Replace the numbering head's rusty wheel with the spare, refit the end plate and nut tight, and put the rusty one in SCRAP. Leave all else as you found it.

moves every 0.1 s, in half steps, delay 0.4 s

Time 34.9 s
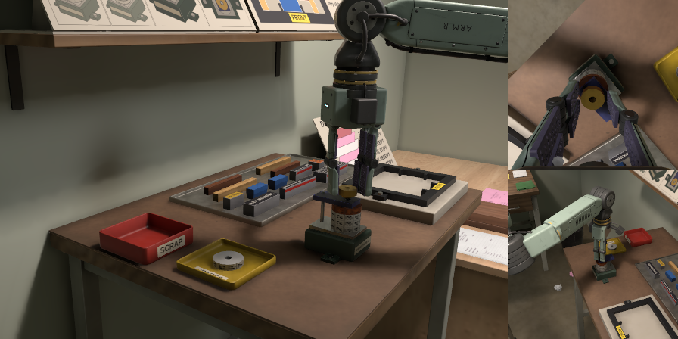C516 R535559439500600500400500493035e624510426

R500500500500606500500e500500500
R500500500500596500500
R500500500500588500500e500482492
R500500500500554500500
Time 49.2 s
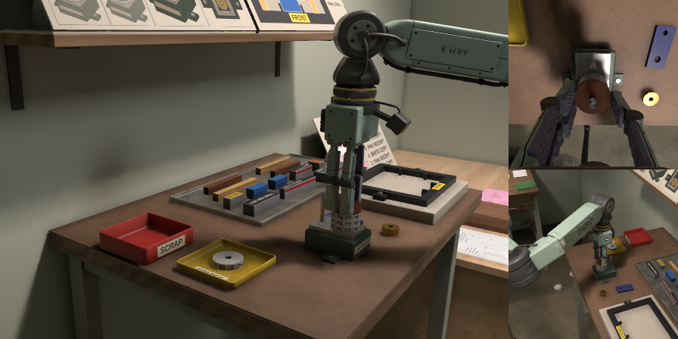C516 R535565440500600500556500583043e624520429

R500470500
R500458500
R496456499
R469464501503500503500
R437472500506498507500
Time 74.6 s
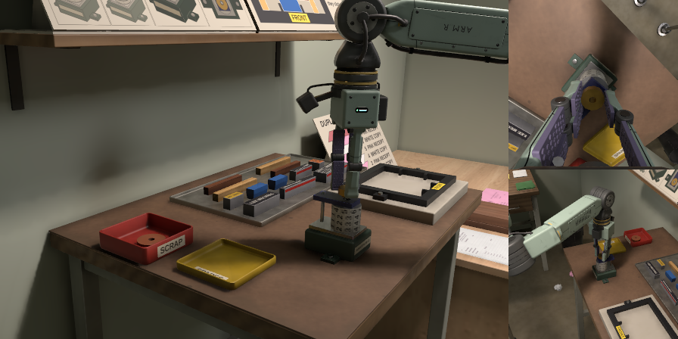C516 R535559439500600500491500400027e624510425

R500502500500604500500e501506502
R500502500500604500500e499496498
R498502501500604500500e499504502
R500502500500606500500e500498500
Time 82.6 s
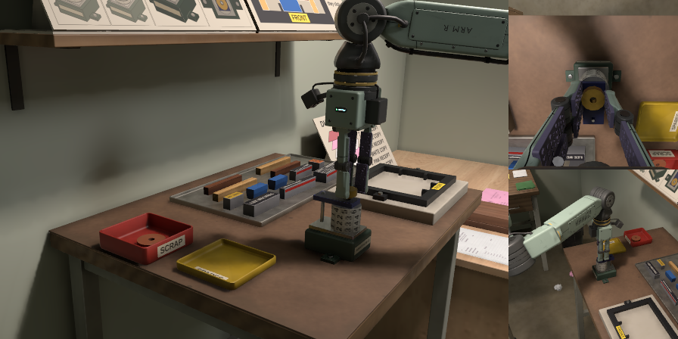C516 R535560439500600500428500431027e624510426

R498498501500610500500e498500501
R498498501500612500500e501504502
R498498501500610500500e500498500
R500498500500610500500e499496498
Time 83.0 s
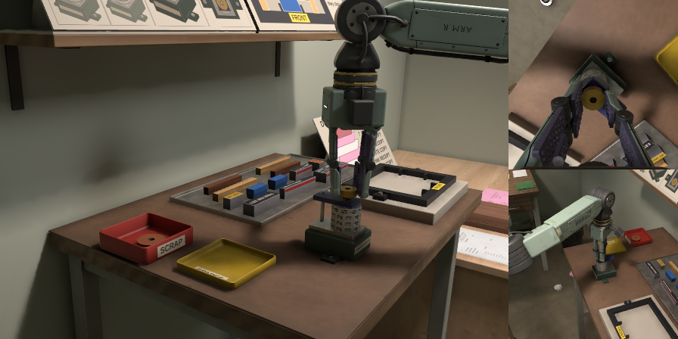C516 R535560439500600500400500506027e624510426

R500498500500612500500e501492496
R501498502500602500500
R500498500500566500500
hold
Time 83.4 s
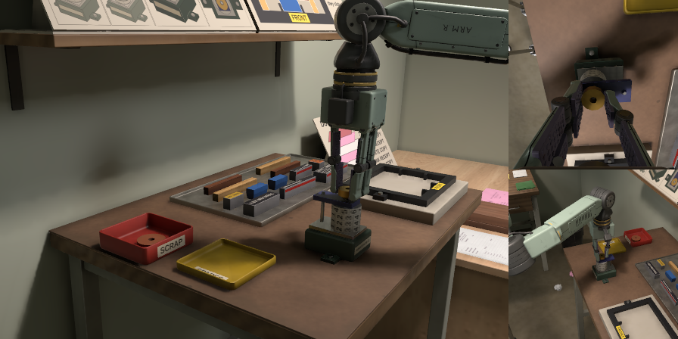C516 R535560439500600500437500578027e624510426

hold
hold
hold
hold
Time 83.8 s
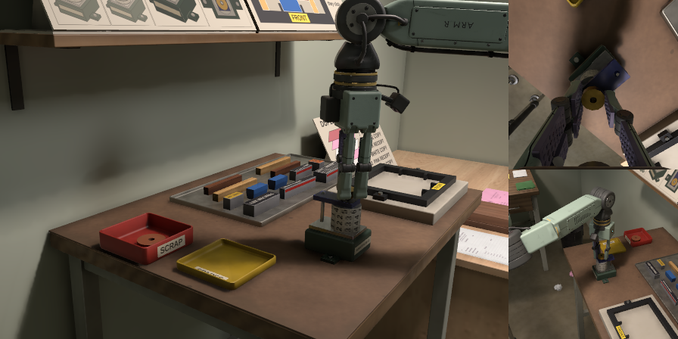C516 R535560440500600500481500598027e624506424

hold
R500496500
hold
hold
R500496500500500500510
R500496500500500500508
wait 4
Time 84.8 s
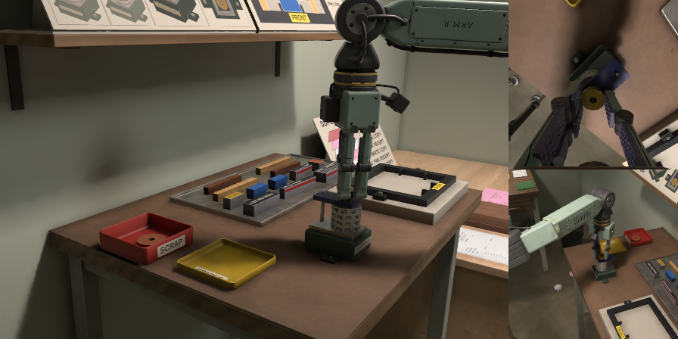C516 R535559440500600500481500598031e624506424

R500502500500476500500e500518508
R500500500500432500500
R500500500500400500500
R500500500500388500500
R500502500500390500500
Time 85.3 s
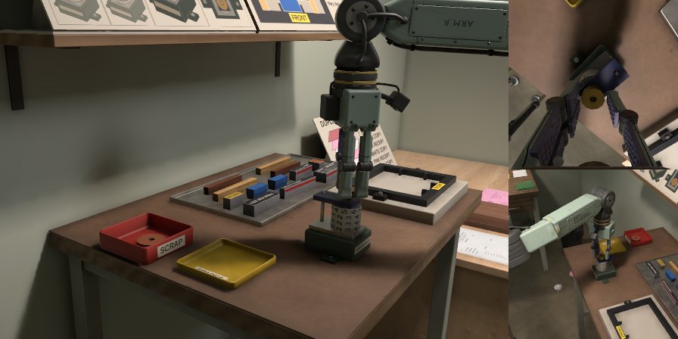C516 R535559440500600500479500598035e624507424

R500500500500386500500
R499500498500388500500e496514507
R499500498500388500500e500498500
R500500500500390500500e501494498
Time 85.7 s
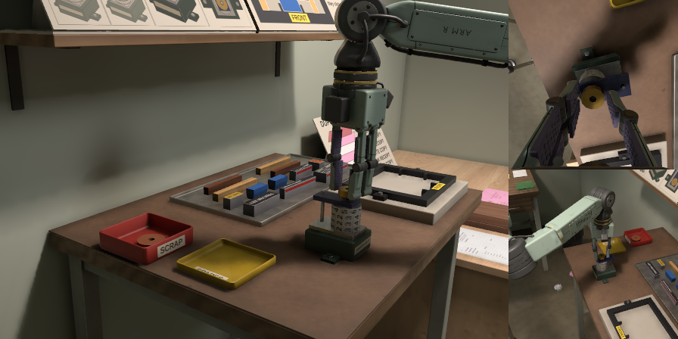C516 R535559440500600500420500560035e623516428

R500500500500388500500
R500500500500390500500e501504502
R500502500500390500500e502500499
R502500499500388500500e503494497
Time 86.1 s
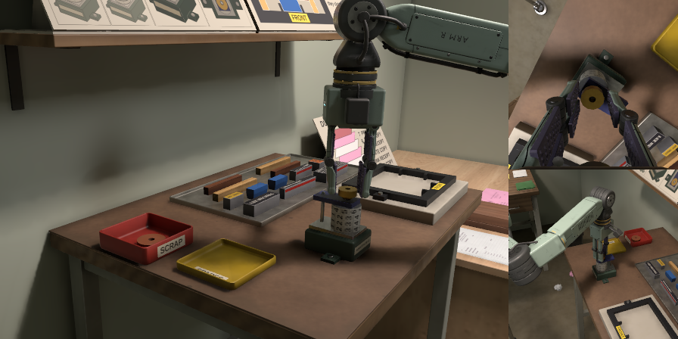C516 R535559439500600500402500480035e623518429

R499500498500390500500e502500499
R500500500500390500500e503494497
R500500500500390500500e502500499
R500498500500388500500e504498499
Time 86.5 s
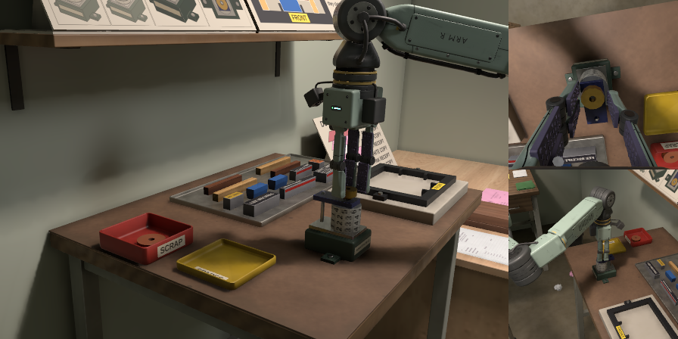C516 R535560439500600500449500414035e623519430

R500500500500388500500e501504502
R502500501500390500500e503496497
R500500500498390501500e502502499
R500500500500388500500e501496498
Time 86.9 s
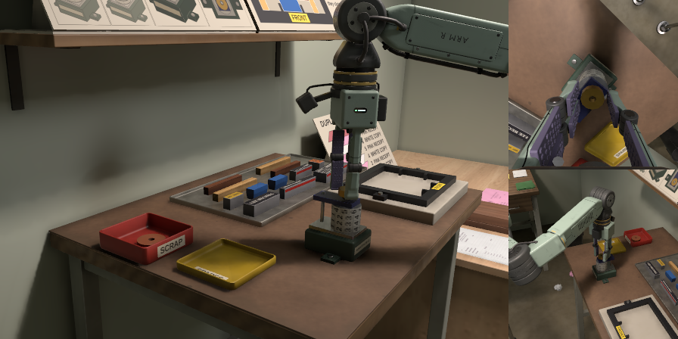C516 R535559439500600500529500404035e623518429

R500500500500388500500e501504502
R501500502500390500500e502498499
R501500502500388500500e500500500
R500500500500388500500e501494498
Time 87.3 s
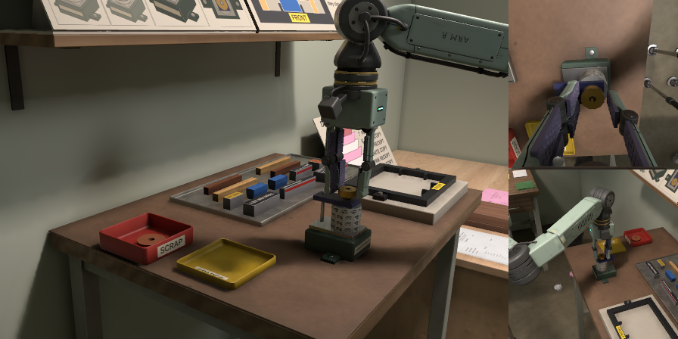C516 R535559439500600500590500457035e623518429

R500500500500388500500e499506502
R500500500500392500500
R498500501500402500500e493530512
R498500501500428500500e497506503
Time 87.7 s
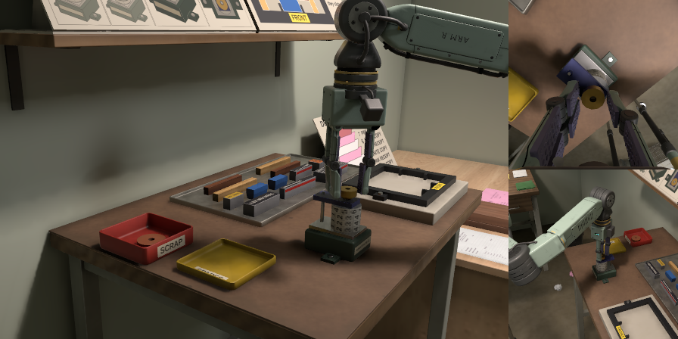C516 R536559440500600500593500536035e623518429

R500500500500466500500
hold
hold
R500500500500502500465
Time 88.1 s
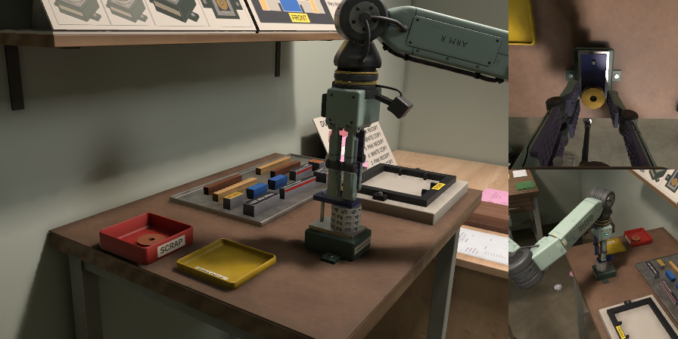C516 R535559440500600500542500591035e622522431

hold
hold
hold
hold
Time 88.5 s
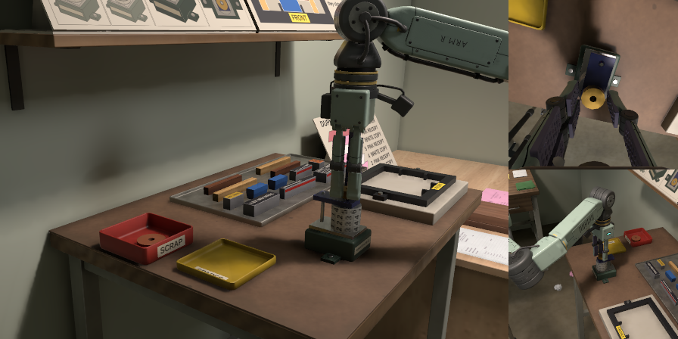C516 R536559440500600500534500594035e622522431

hold
R499500498500524500500
R499500498500568500500
R499500498500600500500
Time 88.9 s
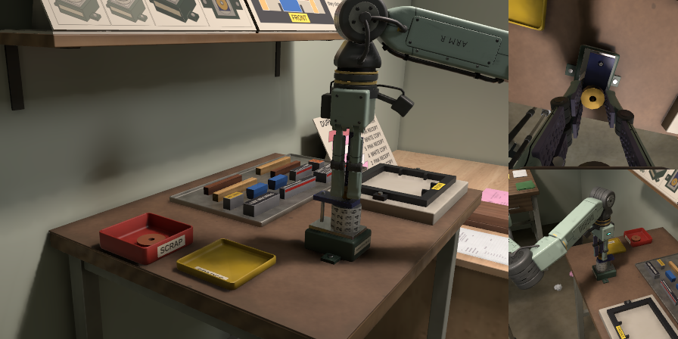C516 R536559440500600500535500594027e622522431

R500500500500610500500e506452479
R500500500500610500500
R500500500500608500500
R500500500500610500500e500486494
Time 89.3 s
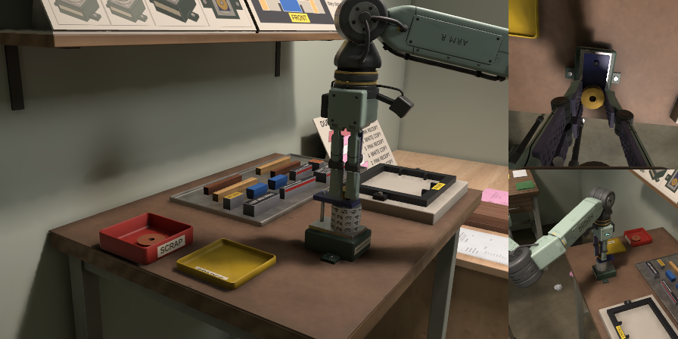C516 R536559440500600500563500577027e623518429

R500500500500610500500e498500501
R500500500500610500500e499504502
R500500500500612500500e498500501
R500500500499610498500e498498501
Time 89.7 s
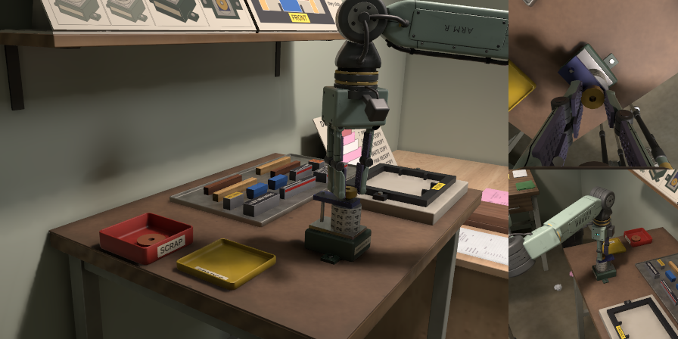C516 R536560439500600500600500506027e624510425

R500500500499608498500e497504503
R500500500500610500500e498500501
R500500500500612500500e498502501
R500500500500612500500e498496499
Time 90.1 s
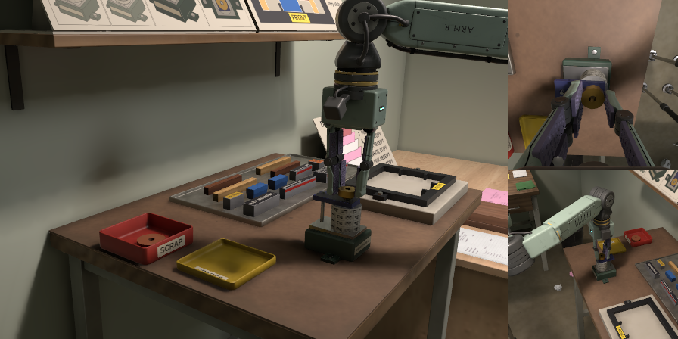C516 R535560439500600500572500431027e624510426

R500500500500610500500e499504502
R500500500500610500500e500498500
R500500500498610501500e498500501
R500500500500610500500e499492496
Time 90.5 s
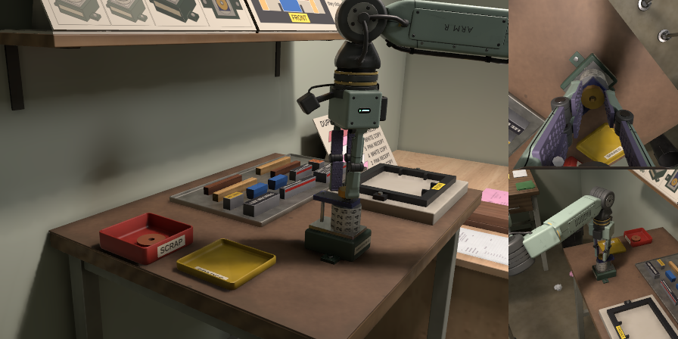C516 R535560439500600500499500400027e624510426

R500500500500610500500e500502500
R500500500500608500500e501508504
R500500500500608500500e501504502
R499500498500612500500e500498500
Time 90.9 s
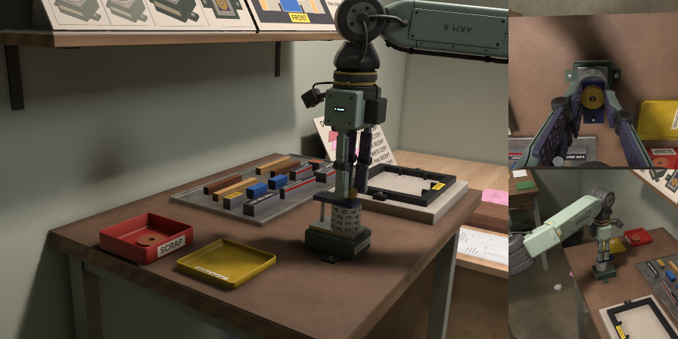C516 R535560440500600500426500433027e624510425

R499500498500612500500e501496498
R499500498500610500500e501504502
R500500500500610500500e502500499
R500500500500610500500
